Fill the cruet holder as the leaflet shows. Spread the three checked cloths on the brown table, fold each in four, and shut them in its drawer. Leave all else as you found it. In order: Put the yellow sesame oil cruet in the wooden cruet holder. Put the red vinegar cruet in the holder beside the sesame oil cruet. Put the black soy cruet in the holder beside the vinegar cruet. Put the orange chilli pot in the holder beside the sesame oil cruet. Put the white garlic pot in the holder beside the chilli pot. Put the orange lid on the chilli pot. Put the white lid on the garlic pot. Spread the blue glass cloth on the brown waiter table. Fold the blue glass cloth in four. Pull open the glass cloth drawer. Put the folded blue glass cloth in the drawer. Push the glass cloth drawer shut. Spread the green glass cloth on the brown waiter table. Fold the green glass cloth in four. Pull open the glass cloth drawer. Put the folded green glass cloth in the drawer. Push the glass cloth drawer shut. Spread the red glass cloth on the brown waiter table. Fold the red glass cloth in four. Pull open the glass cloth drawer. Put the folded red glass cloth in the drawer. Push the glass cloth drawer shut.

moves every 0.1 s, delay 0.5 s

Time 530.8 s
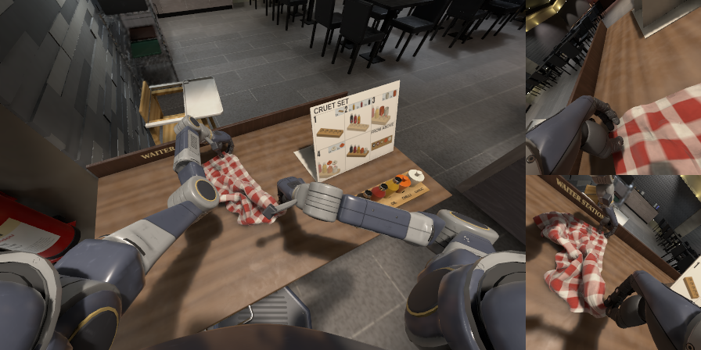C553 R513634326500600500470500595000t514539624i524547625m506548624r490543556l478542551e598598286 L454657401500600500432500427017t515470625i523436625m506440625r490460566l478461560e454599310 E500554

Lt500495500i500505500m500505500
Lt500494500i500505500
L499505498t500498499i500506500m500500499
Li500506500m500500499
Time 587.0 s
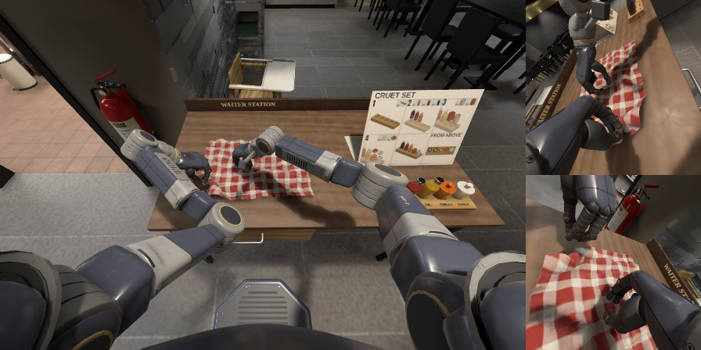C553 R477648373500600500422500562020t515529625i524564626m506564625r490540566l479539560e563591314 L440641353497600498413497451000t515460625i524446626m506446625r490460566l478461560e471608296 E500554

R500504499 L501503498505500492500t501498500i499502500m500501500r500500497l501499497
R500504499 L500503498504500492500t501498499r500500497
R500503498 L500504498504500492500r500499498l500499498
R500503498 L501504498504500492500i500502499
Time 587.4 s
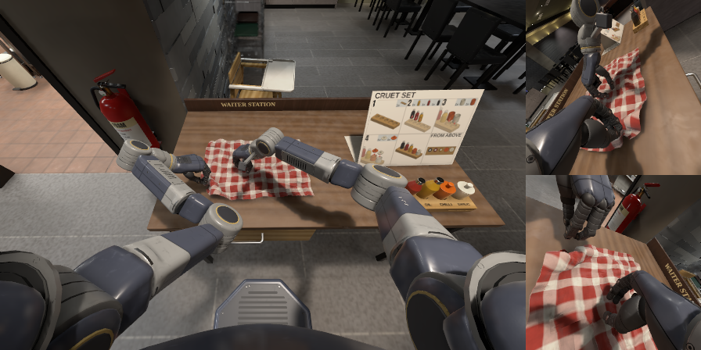C553 R478650373500600500422500562020t515529625i524564626m506564625r490540566l479539560e563591313 L441642353509599505413510451000t515455624i524449625m506448625r490460564l479461558e469608296 E500554

R501503499 L501504498505500492500l500500501
R501503499 L500504498505500493500l500500501
R500503499 L500504498504500493500
R500503499 L500504498504500492500i499502499
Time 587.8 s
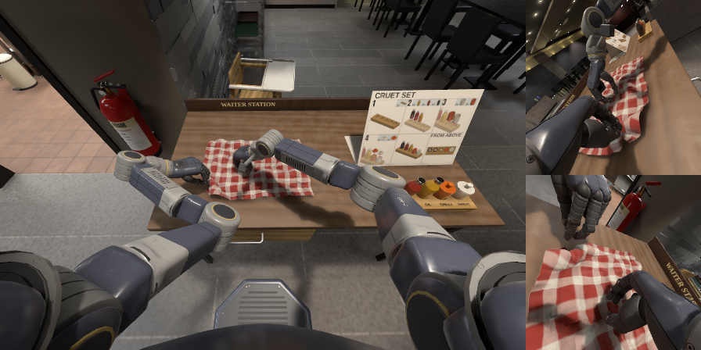C553 R477652373500600500422500562020t515529625i524564626m506564625r490540566l479539560e562592313 L441644353521597512415524453000t515456624i524449626m506448625r490460561l479460554e468608297 E500554

R500503499 L501506499504500493500
R500503499 L502510499504500495500
R500502499 L503513500502500496500
R501502499 L503515500501500498500
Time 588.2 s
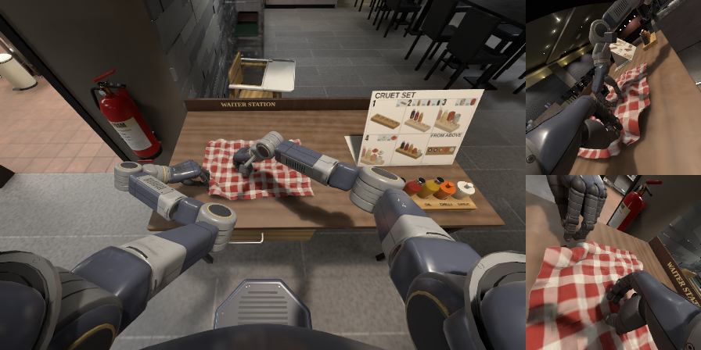C553 R478653373500600500422500562020t515529625i524564626m506564625r490540566l479539560e562593313 L442646353532593518419537455000t515456624i524449625m506448625r490459560l479460555e467609297 E500554

R501502499 L503514500
L503510500t501495499
R500500499 L502505500t502485495i498507498m499507497r500500501
Lt503474489i496513495m499512494r500499500l500500499
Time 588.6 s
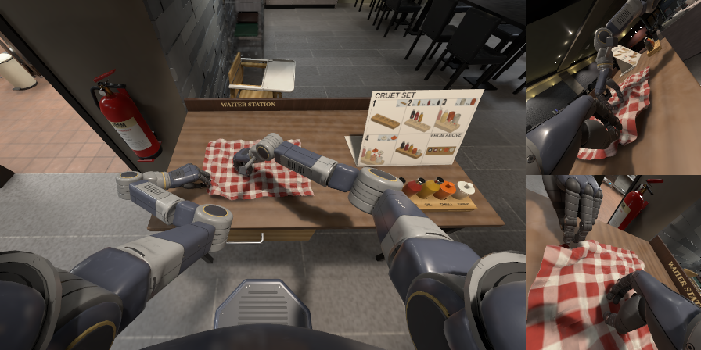C553 R478655373500600500422500562020t515529625i524564626m506564625r490540566l479539560e562594312 L443650353541588523423547457000t515456624i524449625m506448625r490459560l479460555e464610297 E500554

Lt504470485i495515493m499514492r500499498l500500498
Li496515492l500499498
Li499517492r500499497l500499498
Ll500499498
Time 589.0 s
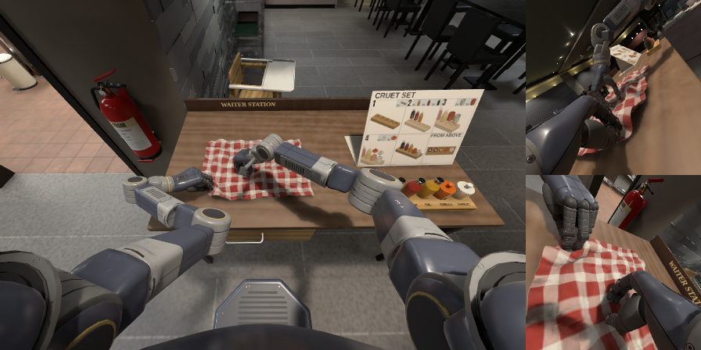C553 R478656373500600500422500562020t515529625i524564626m506564625r490540566l479539560e561594312 L444655353542587524424548457000t515456624i524449625m506448625r490459560l479460555e463611296 E500554

R501500499 L500500499r499499498
L500501499
R500501499 L501501499
L501501499
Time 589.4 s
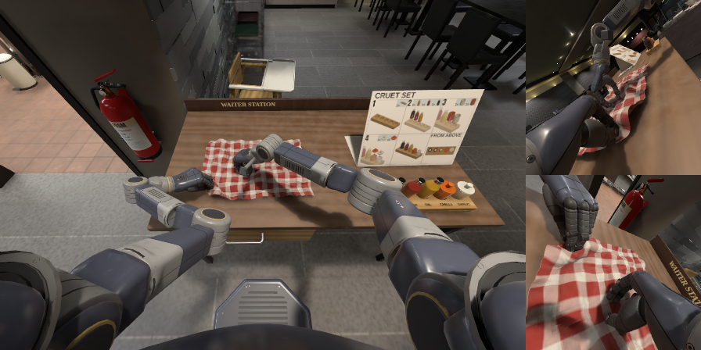C553 R477656373500600500422500562020t515529625i524564626m506564625r490540566l479539560e561594312 L444655353542588524424548457000t513453624i517446626m505449625r490458559l478459553e463611295 E500554

R500500498 L500502499
R501501498
hold
hold
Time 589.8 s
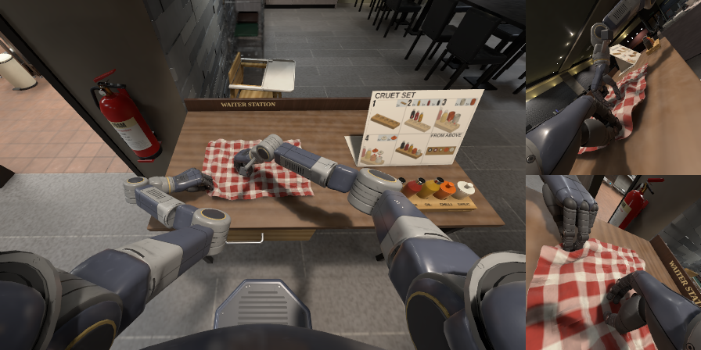C553 R478656373500600500422500562020t515529625i524564626m506564625r490540566l479539560e561594312 L444656353542588524424548457000t515451623i523448626m505449625r490457556l478458551e463612295 E500554

hold
hold
hold
hold
hold
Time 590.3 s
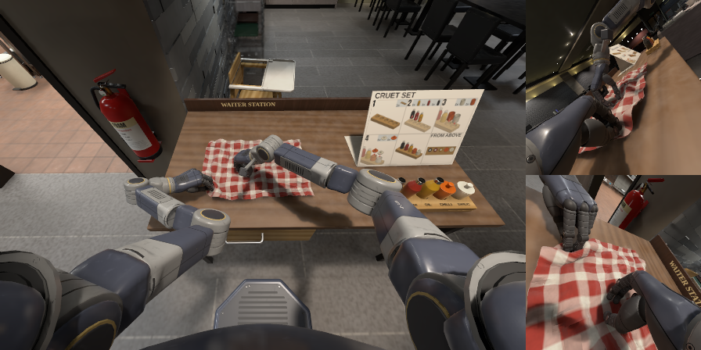C553 R478657373500600500422500562020t515529624i524564625m506564625r490540566l479539560e561594312 L444656353542588524424548457000t515451623i523448626m505449625r490457556l478458551e463612295 E500554

Ri500500499
hold
hold
R500500499 L501500499
Ri500500501
hold
hold
hold
hold
hold
Ri500501500
Rt501500500
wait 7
L500499499
R500501499 L498500497
L496502495
L495502494
Ri500501500 L495502494
L495502494
L495502494
L495503494
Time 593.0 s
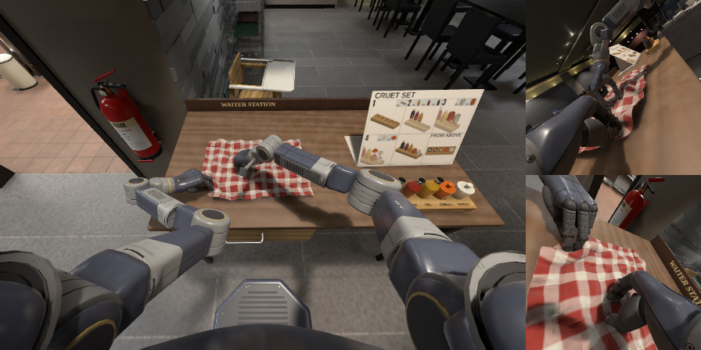C553 R477657373500600500422500562020t515529624i524564625m506564625r490540566l479539560e561594312 L443657353542588524424548457000t515451623i523448626m505449625r490457556l478458551e463612295 E500554

L495503494
L494502494
L494502493
L494502493
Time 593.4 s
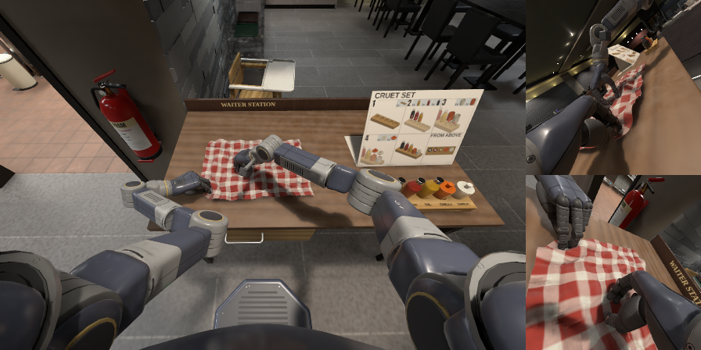C553 R477657373500600500422500562020t515529624i524564625m506564625r490540566l479539560e561594312 L441657351542587524424549458000t515451623i523448626m505449625r490457556l478458551e461613295 E500554

L495502494
L495502494
L495502493
L494502493
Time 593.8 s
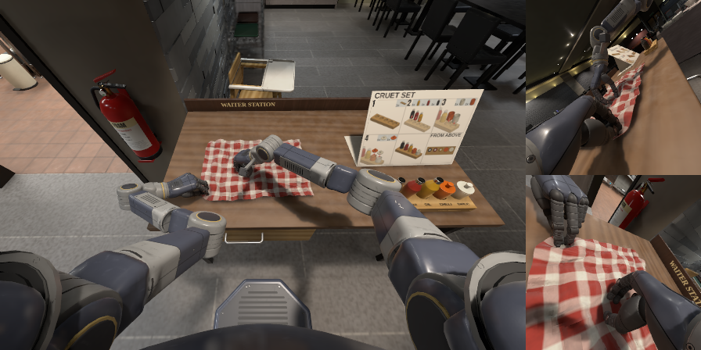C553 R477657373500600500422500562020t515529624i524564625m506564625r490540566l479539560e561594312 L439657349542587524424549458000t515450623i523448626m505449625r490457556l478458551e460613295 E500554

L494502494
L495502494
L496502494
L497502496
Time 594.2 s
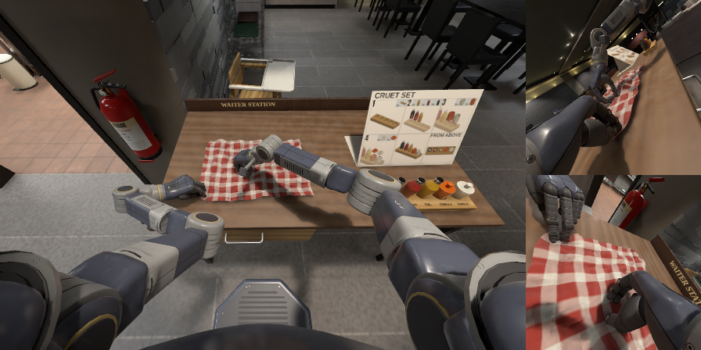C553 R477657373500600500422500562020t515529624i524564625m506564625r490540566l479539560e561594312 L437657347542587524424549458000t515450623i523448626m505449625r490457556l478458551e459614294 E500554

hold
hold
L500500498e496509489
Ri500500501 L500498498t503483491i497511495m500508495r500500501l500500501e495511486
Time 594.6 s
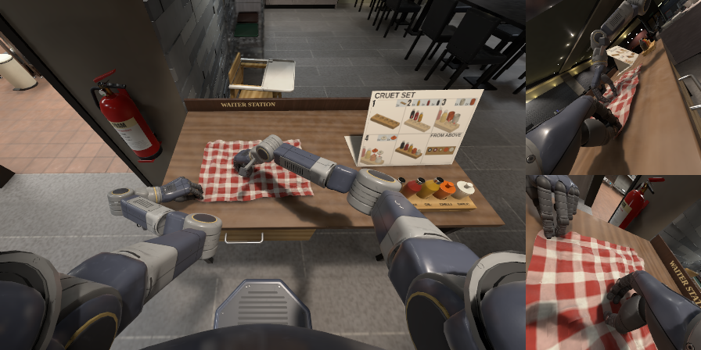C553 R477657373500600500422500562020t515529624i524564625m506564625r490540566l479539560e561594312 L435657345542587524424549458000t515450623i523448626m505449625r490457556l478458551e457615294 E500554

L500496499t501504499i500496499m501493499r500500503l500500503e497506492
L500495500t500525502i501482501m501481501r500502507l501502506e498503495
L501495499t500526502i501483500m501478501r500501504l501503507e498503495
L501495499t500524502i500484500r500500502e498503496
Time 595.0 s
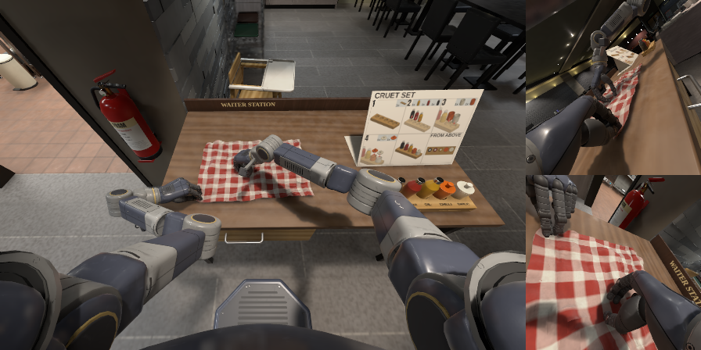C553 R477657373500600500422500562020t515529624i524564625m506564625r490540566l479539560e561594312 L434657344542587524424549458000t515450623i523448626m505449625r490457556l478458551e457615294 E500554

L500496499t500517500r500500502e498503496
Ri501502500 L500497499t499515500e497503496
L500497499t499512500r500500502e498503496
Rt499500500 L500496499t499510501r500500502e498502497
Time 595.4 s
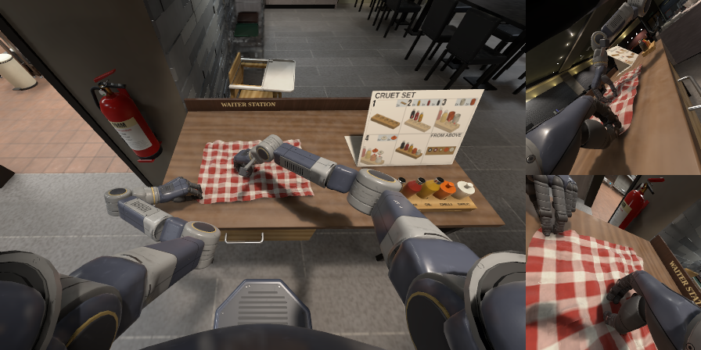C553 R477656373500600500422500562020t515529624i523563626m506564625r490540566l479539560e561594312 L434656344542588524423548457000t515457623i524441626m506442624r490458560l478459554e456618289 E500554

Ri500502500
L500499499r500501501
Lt500502500
Lt500501500
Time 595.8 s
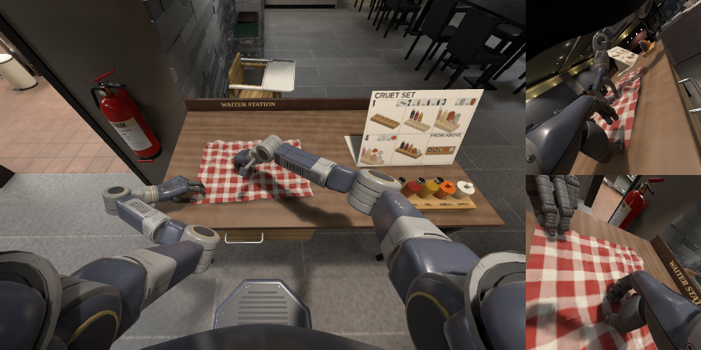C553 R477656373500600500422500562020t516529624i524564626m506564625r490540566l479539560e561594312 L434654344542588524423548457037t515478623i524426626m507426625r490459564l478461559e455619287 E500554

R501500499t500495500i500505500m500505500 L500499499t501500500
R501495499t500488500i500512500m500510500 L500493499t501500501e496503496
R501488500t500486499i499513499 L500485500t501499501e493506491
R500477500t500493500i500506500 L500477500t500497500e489507489
R501470499t500499500i500499500 L500472501500499501500t500496500e488507489
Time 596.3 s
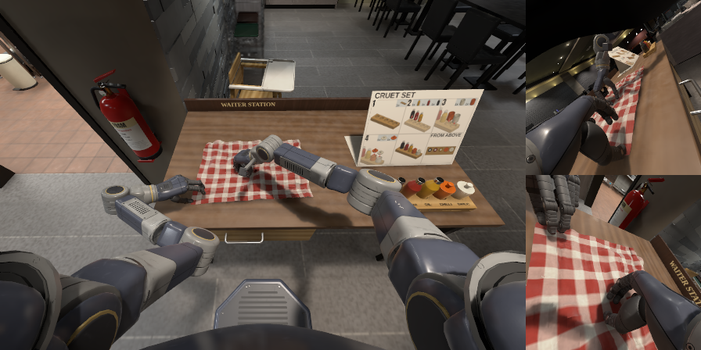C553 R477657373500600500422500562020t515529624i524565625m506564625r490540566l479539560e561594312 L434653344542588524424548457044t514485624i524425626m507426625r490460566l478461559e454620286 E500554

R507468500500502500500t500502500 L500476505497495502500e491505492
R514471501500504500500t500502500 L499483511495490503500t500498500e496503495
R523479503500508501500 L499488515495487503500
R531486504500512500500 L498492517495487504500
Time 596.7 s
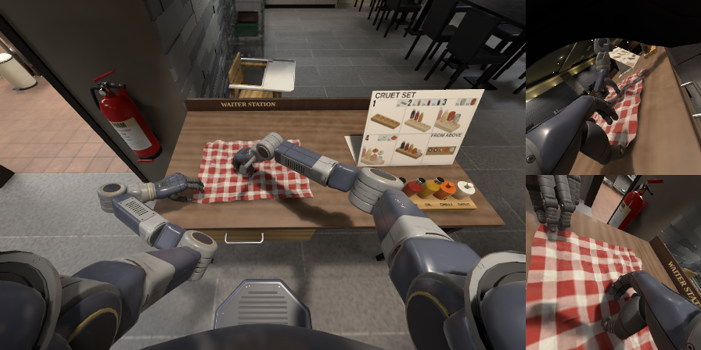C553 R478653373500600500422500562042t515518624i523577625m506573625r490540566l479539560e562594312 L434649344542588523423548457044t515484625i524425626m507426625r490460566l478461559e453621284 E500554

R536491504500514500500 L498493517494486504500
R538494505500514500500e523500490 L498493517494486504500
R540495505500514500500e522499490 L497494517494486505500
R540494506500514500500e520500490 L497494518494486505500
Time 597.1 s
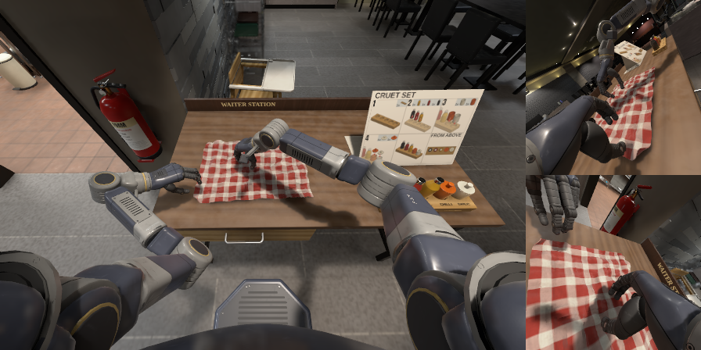C553 R482640374500600500425500566041t515519624i524575625m506574625r490540566l479539560e566589314 L433639348536590523427543447040t515481625i524425626m507426625r490460566l478461559e450624280 E500554

R539495506499514500500e518502489 L497493518494486504500
R539494505499514500500e517501489 L498493517494486504500
R540494505500515499500e516500489 L497494517494486505500
R539495505500515499500e515500489 L497494517494487505500
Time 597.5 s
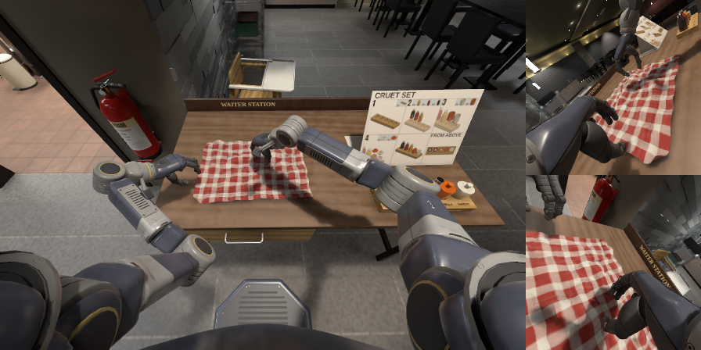C553 R495637375499600500438499578040t515519624i524575625m506574625r490540566l479539560e576589310 L431637355528594521436534431040t515481625i524425626m507426625r490460566l478461559e451623281 E500554

R539495505500514500500e514500490 L497493518494487504500
R539494506500514500500e513500490 L497494518494486504500
R539494506500514500500e511499491 L497494518494486505500
R538494505500514499500e510498492 L497494517494486505500
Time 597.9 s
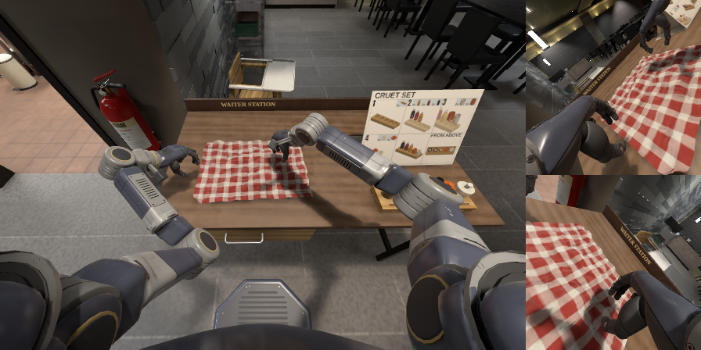C553 R515634378499600500459500591040t515519624i524575625m506574625r490540566l479539560e585590304 L429634364516597516453521415040t515481625i524425626m507426625r490460566l478461559e454621285 E500554

R534495504500512499500e508498493 L497494515495488504500
R528495504500510500500e506498495 L497495512496490503500
R519497503500507500500 L498497508497493502500
R512498501500505500500 L499498505498496502500
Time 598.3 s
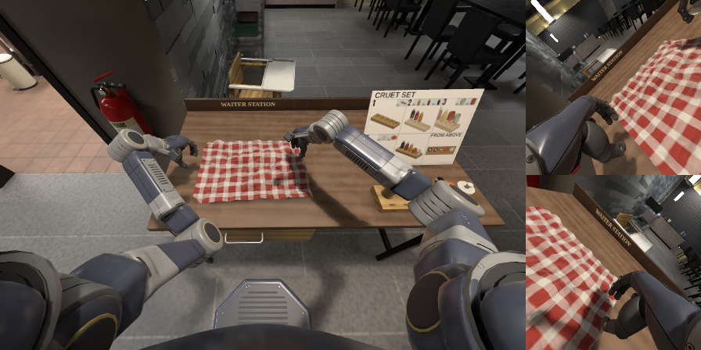C553 R533632381499600500480500598040t515519624i524575625m506574625r490540566l479539560e592590299 L428632372507599508470510405040t515481625i524425626m507426625r490460566l478461559e456617290 E500554

hold
R501499499
hold
hold
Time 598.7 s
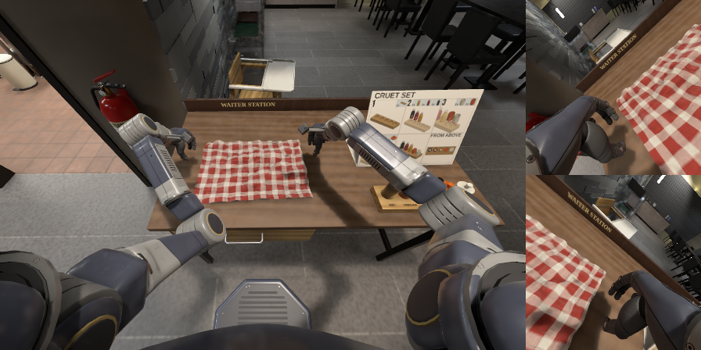C553 R547630383499600500498500600040t515519624i524575625m506574625r490540566l479539560e596590295 L426630378501600501487501401040t515481625i524425626m507426625r490460566l478461559e458613295 E500554

hold
R497502499 L501503500500499500500
R494505499500499499500 L503507500500497499500
R489510498 L507511500500496499500
R486514498500499500500 L509514501501495500500
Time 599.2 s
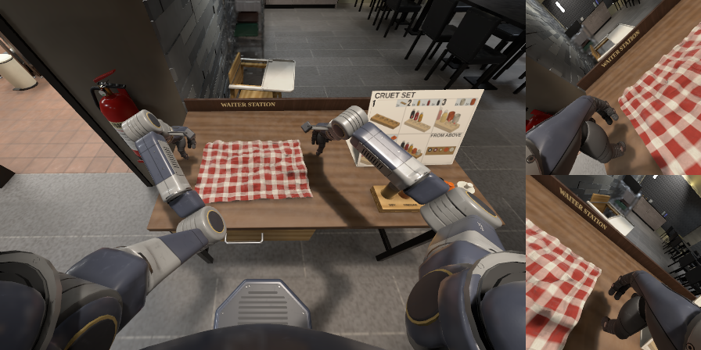C553 R549630384499600500501500600040t515519624i524575625m506574625r490540566l479539560e597590295 L426630379500600500489500401040t515481625i524425626m507426625r490460566l478461559e458612296 E500554

R483516498501499500500 L510518501501495500500
R483517499501498500500 L510520501500494500500
R484520498 L509521501500495500500
R488521499e492506503 L507522500500496500500
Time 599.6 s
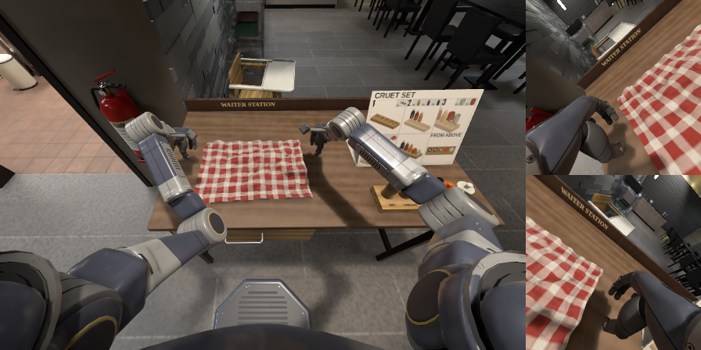C553 R548631384500600500500500600040t515519624i524575625m506574625r490540566l479539560e596590295 L427631379500600500491500400040t515481625i524425626m507426625r490460566l478461559e459613295 E500554

R492523499500499499500e493505502 L504523499
R496523499e494507499 L502523500
R497521498 L501521499
R499518499 L500517499
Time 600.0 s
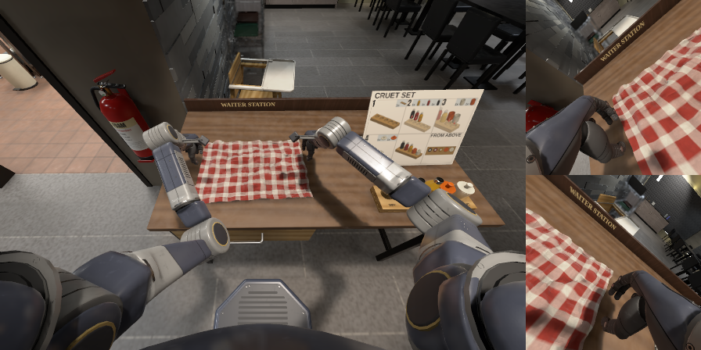C553 R540640384500600500498500600040t515519624i524575625m506574625r490540566l479539560e592594296 L432640380500600500500500400040t515481625i524425626m507426625r490460566l478461559e461616290 E500554

R500512499 L500511499
R500508499 L499507499
R500503499
hold
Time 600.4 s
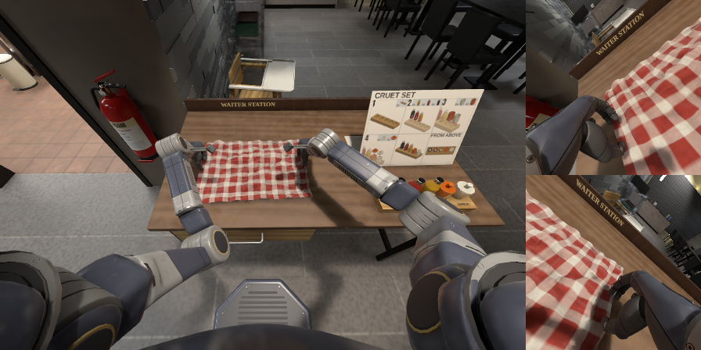C553 R537649384501600500497500600040t515519624i524575625m506574625r490540566l479539560e589597296 L433649381500600500503500400040t515481625i524425626m507426625r490460566l478461559e461618286 E500554

L500499499
hold
hold
R500501499 L500501499
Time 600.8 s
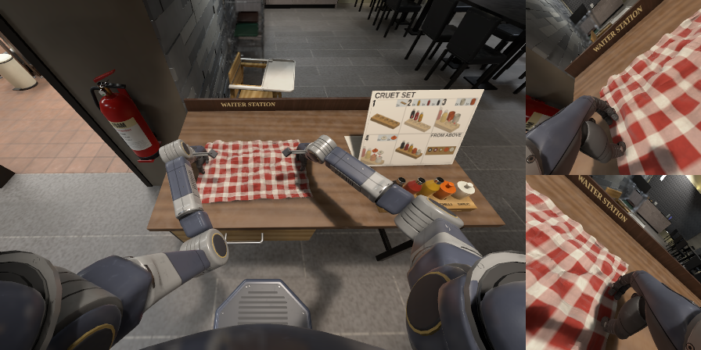C553 R537655384501600500497500600040t515519624i524575625m506574625r490540566l479539560e588599295 L433655381500600500503500400040t515481625i524425626m507426625r490460566l478461559e460620285 E500554

R500502499 L500503499
R500502499 L500504499
R500502499 L500504499
R499502499 L499504499
R499502499
L499505499
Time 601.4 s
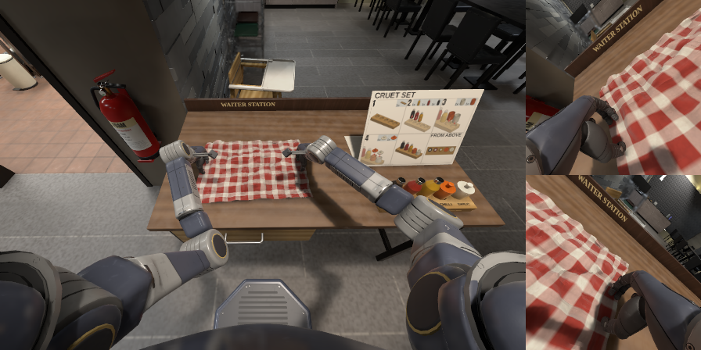C553 R537656383501600500497500600040t515519624i524575625m506574625r490540566l479539560e587599295 L434656381500600500503500400040t515481625i524425626m507426625r490460566l478461559e460620284 E500554

hold
hold
R499502500t500504500i500496500m500496500 Lt500494500i500505500m500504501
hold
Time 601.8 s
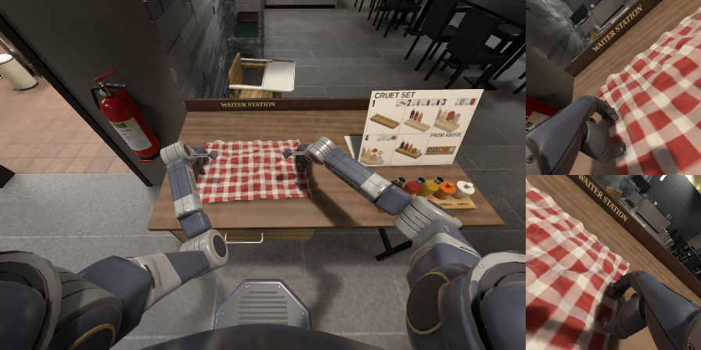C553 R537657384501600500497500600040t515519624i524575625m506574625r490540566l479539560e587600295 L433657381500600500503500400040t515481625i524426626m507426625r490460566l478461559e460620285 E500554

R500503499i500496500m500496500 Li500506500m500505500
R500503499t500504500i500496500m500496500 L500505498t500494500i500506500m500506500
Rt500504500i500496500m500496500 Li500506500m500505500
Rt500504500i500496500m500496500 Lt500494500i500506500m500505500
Rt500505500i500496500m500496500 Lt500493500i500506500m500505500
Ri500496500m500496500 Lt500493500i500506500m500505500
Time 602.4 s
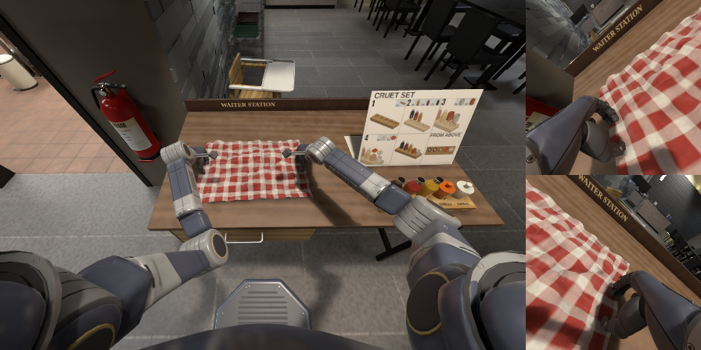C553 R537657384501600500497500600036t515521624i524572625m506571625r490540566l479539560e587600296 L433657382500600500503500400035t515479625i524429626m507429625r490460566l478461559e460620285 E500554

R500504499t500505500i500496500m500496500 L499505499t501492499i500507499m500505500
Rt501506500i500495500m500496500 L499504499t501491499i500507500m500505500
Ri500495500m500496500 Lt501492499i500506500m500505500
R500504500t501507500i500495500m500496500 Lt500494500i500506500m500505500
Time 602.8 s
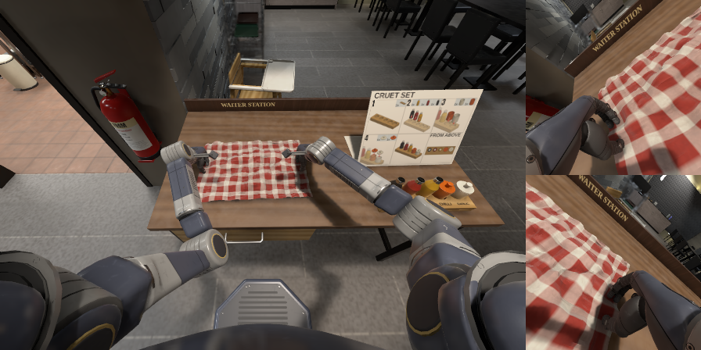C553 R537657384501600500497500600030t515522624i524568625m506567625r490540566l479539560e587600296 L434657382500600500503500400026t515475625i524435626m507434625r490460566l478461559e460620285 E500554

Rt501507500i500495500m500496500 Lt500495500i500507499m500505500
R500503499t500505499i500495500m500496500 L500505498t500494500i500506499m500505500
Rt500501499i500494500m500495500 Lt500493500m500506500
Ri500494499m500495500 Lt500497499i499504499m499506500
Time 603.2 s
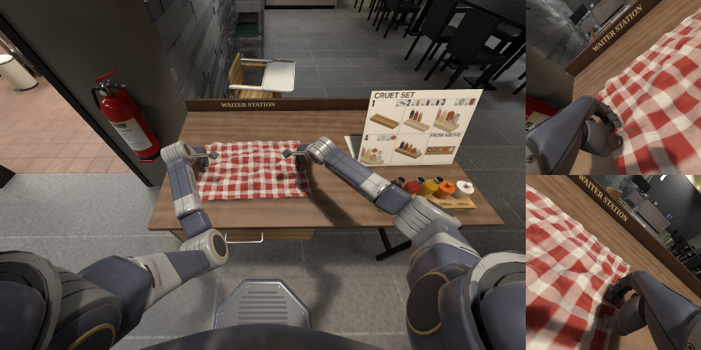C553 R537657384501600500497500600022t514525625i524563625m506562625r490540566l479539560e587600296 L434657381500600500503500400011t515468625i524443626m507442625r490460566l478461559e460620285 E500554

Ri500494499m500495500 L499505498t501488496i497507497m499505497
Ri500495499m500495500 Lt502474490i495513495m498510494r500500498l501499498
R500504498m500496500 L499504497t505462483i494516492m498515490r500500497
Rt501506499i499499499m500499499 Lt505460481i493517492m499517490r500500497l501499497
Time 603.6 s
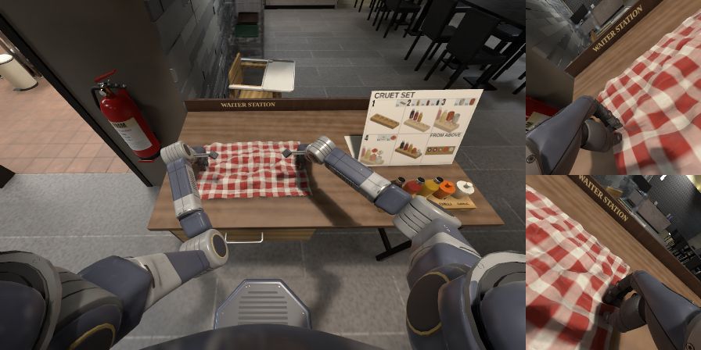C553 R537656384501600500497500600011t515530625i524557626m506556625r490540566l479539560e587600296 L434657382500600501503501400001t515464625i525449626m507447626r490460566l478461559e460620285 E500554

Rt502519495i497494497m499494496r500500498l500500498 L499504499r500500497
R500503499t504530489i496488495m499488493r500500497l501500497 Lr500500497l500500498
Rt504532486i496486494m499487492r500500497 L499505499r500500497l500500498
Ri495485493m499486491r500500497l501501497 Ll500500498
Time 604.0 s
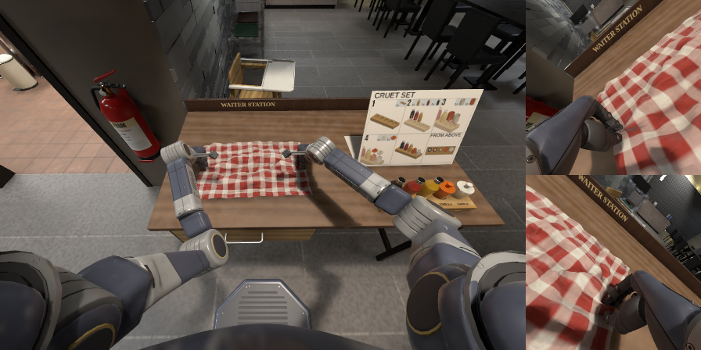C553 R537657384501600500497500600005t515530624i524550625m506550625r490540566l479539560e587600296 L434657381500600500503500400000t514464626i524452625m506449626r490460565l479461559e460620285 E500554

R500504499t504532485m499485491r500500497 Lr500499497l500499498
Rt504533485i495485493r500500497l500500498 Li493516492l500499498
Rt504533485m498484491r500500497l500500498 Lr500499498l500499498
Rl500500498 L500504499r500499498l500499498
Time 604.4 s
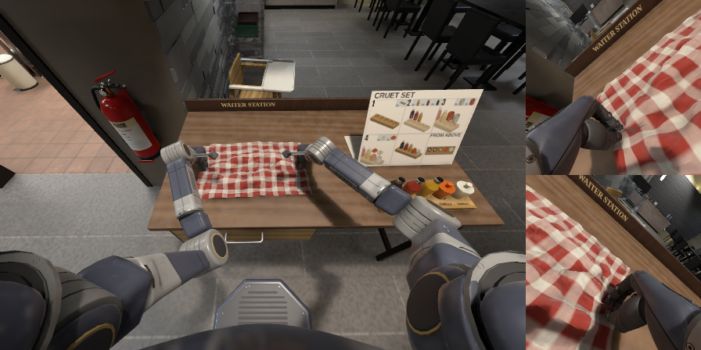C553 R537657384501600500497500600000t515533624i523549624m506548624r490540565l478539559e587600296 L434657381500600500503500400000t515462626i525452625m505451625r490460562l479460556e460620285 E500554

Rt504535484i494485492m497483490r500501497l500501498
R500503498l500501498 Lr500499499
hold
Rr500501499l500501499 L499505499
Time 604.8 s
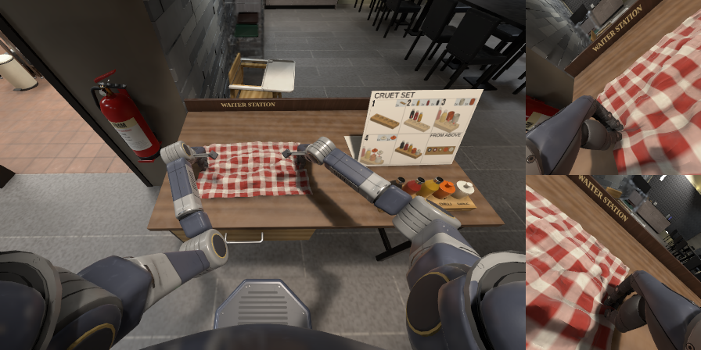C553 R537657384501600500497500600000t515534624i524547625m506548624r490540561l479540555e587600296 L433657381500600500503500400000t515462625i525452625m505451625r490459558l478459553e460620285 E500554

Rl500501499
R500504499r499502499 L499504499
Rm497483490
hold
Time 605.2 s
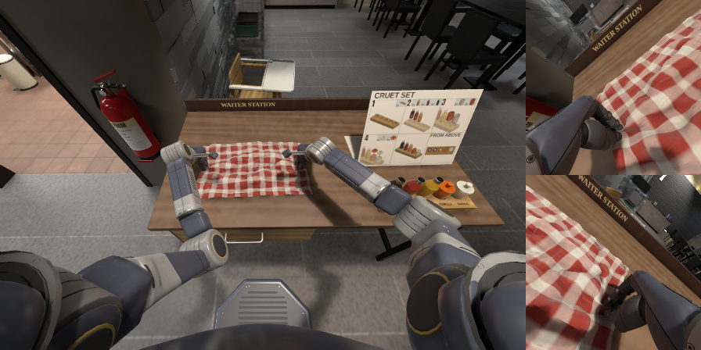C553 R537657384501600500497500600000t515533624i524546624m507548625r490541557l478541552e587600296 L434657381500600500503500400000t515462625i524452625m505451625r490458556l478458551e460620285 E500554

hold
R500503499
L499505499
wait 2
R500500498 L499502499
R500496498 L499498499
R500490499 L499492499
R501484499500501501500 L500485499
R501481498 L500480499
R501479498 L500479499
R501479499 L499479500
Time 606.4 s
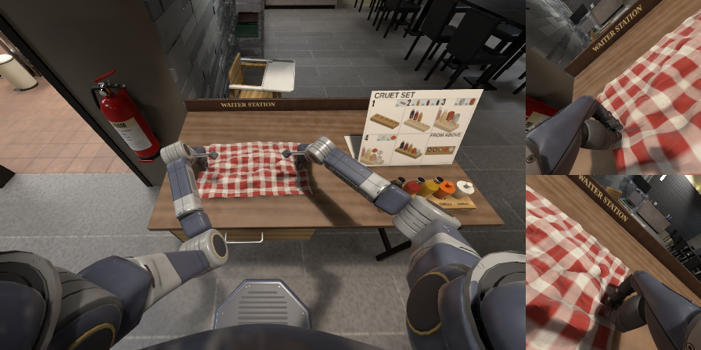C553 R537657384501600500497500600000t515533624i524546624m506547625r490543556l478542551e587600296 L433657381500600500503500400000t515461625i524451625m505451625r490458556l478458551e460620285 E500554

R500479499e504490505 L499479500
R500478499e504489506 L500479500
R501479498e504490505 L500479500500501500500
R502479498500501500500 L500479500
